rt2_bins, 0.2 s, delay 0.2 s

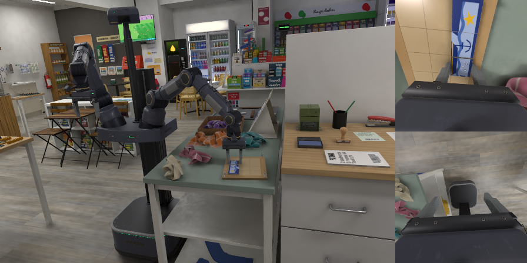R 446 5 306, 0 0 -100, 0 -100 0, 110. L 286 709 27, 1 0 -100, 14 -99 0, 49. Base. Camera 1541 975 576, -90 -32 -28, -32 95 -8

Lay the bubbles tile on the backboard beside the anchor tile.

0 128 128 128 128 128 128 0 128 128 129 128 128 128 107 128 128 128
